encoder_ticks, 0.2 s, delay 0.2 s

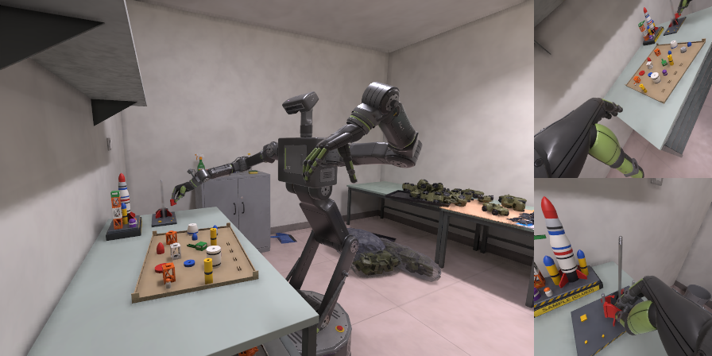R joints 17 71 -26 88 29 -41 102, 545 -552 113, 55 20 -81, 46 -88 10, 0, tips 15 41 123, 24 52 126, 6 53 125, -10 43 56, -22 42 51. L joints 104 79 -75 73 111 -90 -41, 442 500 365, 1 -1 -100, -76 65 -1, 96, tips 15 12 123, 21 -106 124, 4 -106 125, -13 -107 122, -28 -104 102. Torso joints 443. Base. Camera 942 900 459, -59 -79 -15, -80 60 0
2239,2861,1752,3051,2379,1580,3213,0,15,41,123,24,52,126,6,53,125,-10,43,56,-22,42,51,3229,2952,1191,2882,3310,1021,1584,96,15,12,123,21,-106,124,4,-106,125,-13,-107,122,-28,-104,102,443,0,0,2048

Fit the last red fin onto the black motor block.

2298,2819,1736,2879,2421,1665,3105,0,22,82,96,16,24,109,4,30,109,-11,42,56,-21,41,51,3229,2952,1192,2882,3310,1020,1584,96,15,12,123,21,-106,124,4,-106,125,-13,-107,122,-28,-104,102,443,0,0,2048
